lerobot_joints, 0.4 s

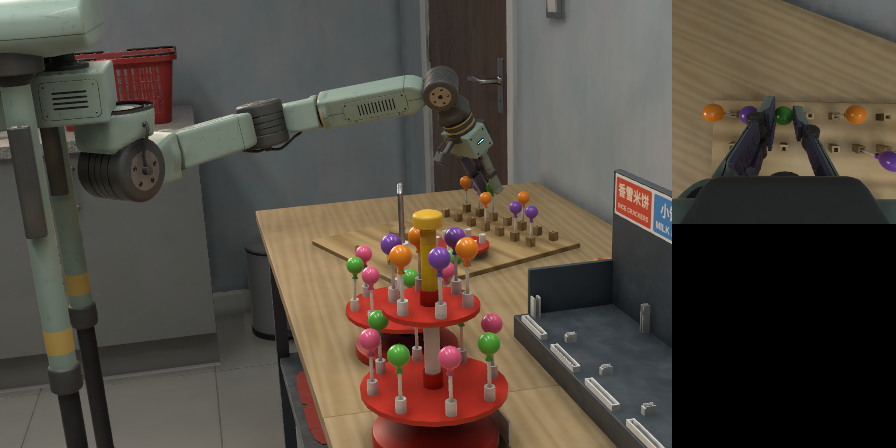R joints -48 91 81 70 112 77 137, 949 191 90, 46 18 -87, 36 -93 0, 22. Torso joints 618. Base. Camera 358 -1520 544, 14 95 -28, 98 -17 -6
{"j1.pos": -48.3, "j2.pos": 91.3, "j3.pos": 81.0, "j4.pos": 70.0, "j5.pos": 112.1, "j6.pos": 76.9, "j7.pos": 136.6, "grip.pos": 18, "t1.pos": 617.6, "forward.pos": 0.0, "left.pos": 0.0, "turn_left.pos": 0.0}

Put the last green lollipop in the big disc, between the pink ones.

{"j1.pos": -48.6, "j2.pos": 96.3, "j3.pos": 77.9, "j4.pos": 72.2, "j5.pos": 107.9, "j6.pos": 81.4, "j7.pos": 137.2, "grip.pos": 14, "t1.pos": 617.6, "forward.pos": 0.0, "left.pos": -0.1, "turn_left.pos": 0.0}
